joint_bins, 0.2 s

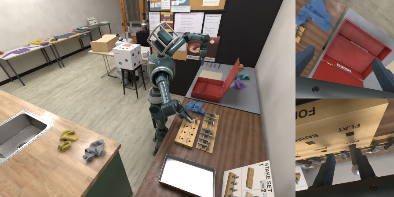R joints 52 76 -117 139 -20 -80 119, 307 -328 72, 71 -26 -65, 34 94 -1, 38. L joints 125 32 -96 99 121 -98 68, 402 107 428, 0 0 -100, 0 100 0, 110. Torso joints 504. Base. Camera 121 -1238 1005, -16 78 -61, 99 14 -7

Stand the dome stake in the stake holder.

142 152 136 133 168 160 105 87 128 128 128 128 128 128 128 255 128 128 128 128
